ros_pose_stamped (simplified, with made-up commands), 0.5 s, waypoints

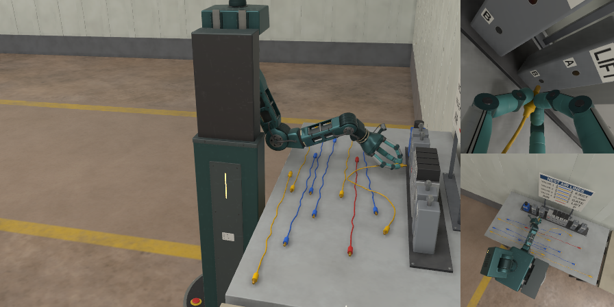R 113 -577 55, -14 -85 -50, -90 -11 43, 6, tips 0 -15 152, 3 2 147, -14 8 152. Base. Camera -1704 -534 874, 87 29 -40, 30 -95 -4
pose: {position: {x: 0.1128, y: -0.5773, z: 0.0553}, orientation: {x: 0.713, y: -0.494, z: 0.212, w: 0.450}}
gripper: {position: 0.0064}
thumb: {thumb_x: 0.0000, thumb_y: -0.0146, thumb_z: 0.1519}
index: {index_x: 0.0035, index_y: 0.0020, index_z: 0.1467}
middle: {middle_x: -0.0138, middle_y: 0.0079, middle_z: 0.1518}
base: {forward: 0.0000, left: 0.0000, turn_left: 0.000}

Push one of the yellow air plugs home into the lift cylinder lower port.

pose: {position: {x: 0.1133, y: -0.5915, z: 0.0556}, orientation: {x: 0.713, y: -0.494, z: 0.212, w: 0.450}}
gripper: {position: 0.0000}
thumb: {thumb_x: -0.0010, thumb_y: -0.0045, thumb_z: 0.1468}
index: {index_x: 0.0030, index_y: 0.0008, index_z: 0.1463}
middle: {middle_x: -0.0034, middle_y: -0.0022, middle_z: 0.1454}
base: {forward: 0.0000, left: 0.0000, turn_left: 0.001}
